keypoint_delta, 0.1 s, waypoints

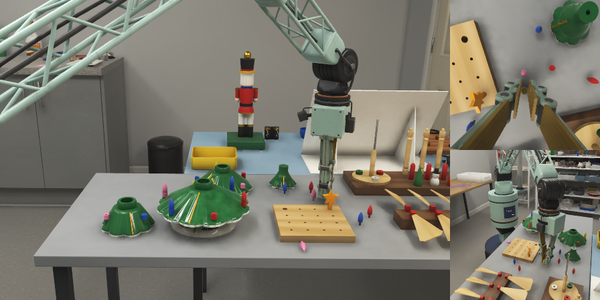R 279 477 1158, 0 100 0, 37 0 93, 15. Base. Camera 513, 0 30 95, 100 -1 0

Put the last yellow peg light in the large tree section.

R500500500506500514495500487 B500500500
